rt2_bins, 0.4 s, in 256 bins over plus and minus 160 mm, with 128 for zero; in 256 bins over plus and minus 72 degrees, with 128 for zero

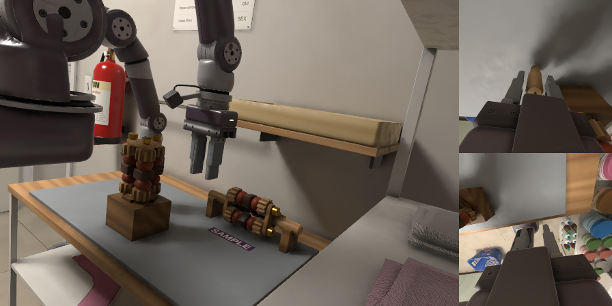R 332 -232 252, 0 0 -100, 0 -100 0, 31. L 486 134 68, 0 0 -100, -12 -99 0, 45. Base. Camera -109 -621 405, 78 59 -19, 62 -77 14

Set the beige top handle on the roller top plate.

0 128 128 128 128 128 128 171 128 128 130 128 128 128 188 128 128 128
